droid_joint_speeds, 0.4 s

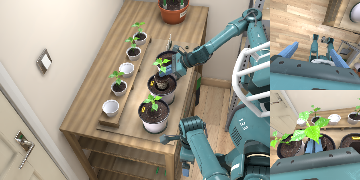R joints 110 79 -114 134 -139 45 63, 486 -259 1048, 81 21 -54, 24 -97 -1, 5. L joints 163 43 -133 132 -43 75 -118, 280 178 1125, 0 0 -100, -1 -100 0, 110. Torso joints 401. Base. Camera 227 649 2111, 26 -57 -78, -95 -29 -11

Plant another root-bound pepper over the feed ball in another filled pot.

[-0.18, -0.02, -0.04, -0.03, -0.27, -0.08, 0.16, 0.94, 0.00, 0.00, 0.00, 0.00, 0.00, 0.00, 0.00, 0.00, 0.000, 0.000, 0.000, 0.000]
